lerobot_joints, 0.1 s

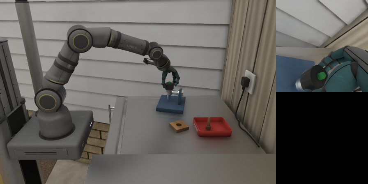R joints -7 24 14 86 9 33 -23, 564 206 113, 3 1 -100, 82 57 3, 47, tips 17 8 103, 18 68 105, 3 68 105. Torso joints 476. Base. Camera 422 -787 501, -1 92 -39, 100 1 -1
{"j1.pos": -6.8, "j2.pos": 24.5, "j3.pos": 13.8, "j4.pos": 85.9, "j5.pos": 8.8, "j6.pos": 33.4, "j7.pos": -23.2, "grip.pos": 59, "thumb_x.pos": 17.1, "thumb_y.pos": 7.6, "thumb_z.pos": 103.0, "index_x.pos": 17.9, "index_y.pos": 67.7, "index_z.pos": 105.5, "middle_x.pos": 3.3, "middle_y.pos": 67.8, "middle_z.pos": 105.4, "t1.pos": 475.8, "forward.pos": 0.0, "left.pos": 0.0, "turn_left.pos": 0.0}

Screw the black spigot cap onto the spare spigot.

{"j1.pos": -7.4, "j2.pos": 25.3, "j3.pos": 13.5, "j4.pos": 84.6, "j5.pos": 8.2, "j6.pos": 35.3, "j7.pos": -22.6, "grip.pos": 57, "thumb_x.pos": 13.1, "thumb_y.pos": 10.6, "thumb_z.pos": 104.0, "index_x.pos": 17.9, "index_y.pos": 68.7, "index_z.pos": 105.5, "middle_x.pos": 3.3, "middle_y.pos": 68.8, "middle_z.pos": 105.4, "t1.pos": 475.8, "forward.pos": 0.0, "left.pos": 0.0, "turn_left.pos": 0.0}
